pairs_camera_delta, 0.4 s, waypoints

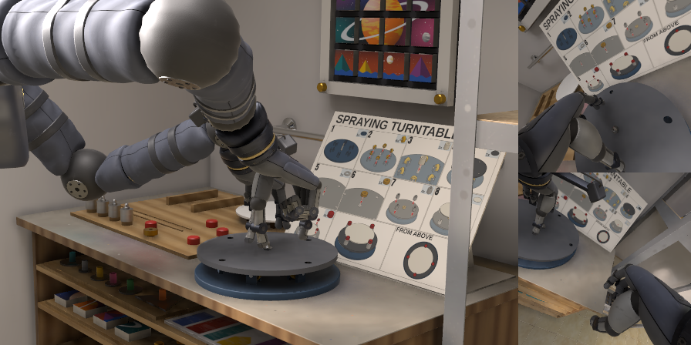R 35 89 1201, -1 98 18, 82 -10 56, 36, tips 15 12 124, 15 81 125, 6 44 74, -10 40 66, -21 39 59. L 14 101 1488, -1 98 18, -51 15 -85, 96, tips 15 12 123, 23 -106 124, 7 -106 125, -10 -40 66, -21 -39 59. Base. Camera 461, 1 -98 -18

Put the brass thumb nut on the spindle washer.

R: position x=+0 y=+0 z=-1 rotation rx=+0.1 ry=+0.0 rz=+0.0 grip=+1 thumb thumb_x=-1 thumb_y=+0 thumb_z=+0 index index_x=+0 index_y=+0 index_z=+0 middle middle_x=+0 middle_y=+0 middle_z=+0 ring ring_x=+0 ring_y=+0 ring_z=+0 little little_x=+0 little_y=+0 little_z=+0 | L: position x=+0 y=+0 z=-1 thumb thumb_x=+0 thumb_y=+0 thumb_z=+0 index index_x=+0 index_y=+0 index_z=+1 middle middle_x=+0 middle_y=+0 middle_z=+0 ring ring_x=+0 ring_y=+0 ring_z=+0 little little_x=+0 little_y=+0 little_z=-1 | base forward=+0 left=+0 turn_left=-5.7
